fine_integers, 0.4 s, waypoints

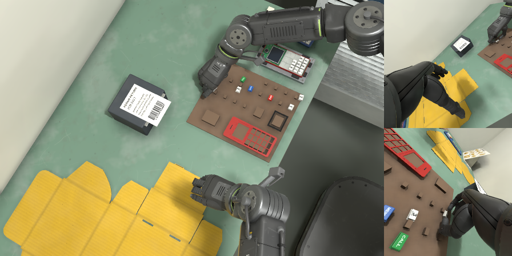R 659 -98 811, 14 5 -99, 20 98 7, 10, tips 14 23 91, 15 56 92, 6 36 63, -8 34 56, -18 33 50. L 484 177 1011, 0 0 -100, -100 0 0, 81, tips 13 10 103, 18 -89 104, 3 -90 105, -11 -90 102, -24 -88 86. Camera 378 309 2010, 22 -22 -95, -88 -47 -9
65857,-9799,81059,3150,29911,899,1043,1436,2295,9050,1454,5573,9160,564,3622,6257,-810,3356,5584,-1755,3311,5041,48426,17651,101126,22210,-22187,-28,8060,1268,1037,10330,1772,-8905,10425,333,-8955,10524,-1054,-9010,10210,-2367,-8789,8573

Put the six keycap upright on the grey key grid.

65871,-9696,80470,3157,29916,898,1094,1496,2288,9064,1469,5499,9156,566,3626,6179,-814,3353,5573,-1738,3310,5056,48396,17651,101085,22195,-22206,-31,8060,1268,1037,10330,1772,-8905,10425,333,-8955,10524,-1054,-9010,10210,-2367,-8789,8573
